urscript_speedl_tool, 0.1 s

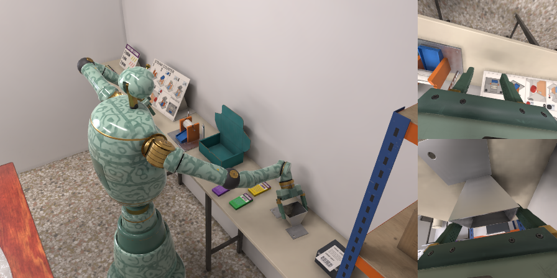R 398 1281 1180, 26 77 -59, 91 1 41, 110. L -358 1208 1951, 36 90 24, -55 0 84, 59. Base. Camera 1344, 0 59 81, 100 0 0

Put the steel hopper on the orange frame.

speedl(in_tool([-0.002, 0.002, -0.004, 0.00, 0.00, 0.00]), a=5) # right
rq_move(51) # right
speedl(in_tool([0.000, 0.000, 0.000, 0.00, 0.00, 0.00]), a=5) # left
rq_move(118) # left
set_base([0.000, 0.000, 0.00])
